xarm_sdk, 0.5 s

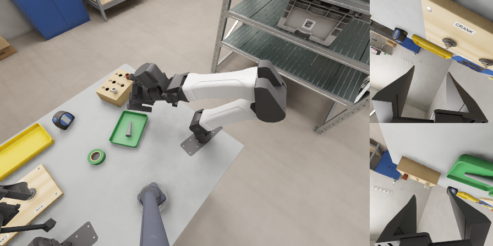R 326 -197 956, 78 32 -53, -60 63 -49, 75. L 271 296 956, 92 -4 -39, -7 96 -26, 75. Camera -111 -45 1479, 37 -34 -87, -67 -74 0
right.set_servo_cartesian([325.9, -197.3, 956.0, -137.2, 43.4, -104.1])
right.set_gripper_position(850)
left.set_servo_cartesian([270.8, 295.8, 956.2, -145.7, 62.2, -144.8])
left.set_gripper_position(850)

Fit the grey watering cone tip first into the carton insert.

right.set_servo_cartesian([303.8, -139.7, 950.4, -141.2, 17.1, -85.6])
right.set_gripper_position(771)
